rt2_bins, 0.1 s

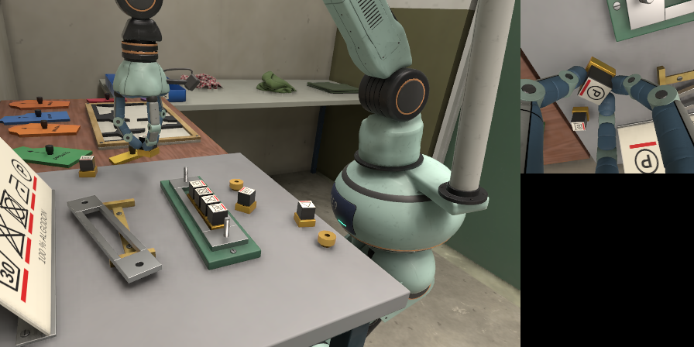R 520 97 92, 0 0 -100, 48 88 0, 20, tips 0 -31 149, 10 6 147, -10 5 147. Base. Camera 443 774 323, -20 -90 -39, -98 19 8

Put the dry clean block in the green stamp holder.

0 115 141 129 129 129 95 245 128 128 128 128 128 128 128 128 128 128 128 128
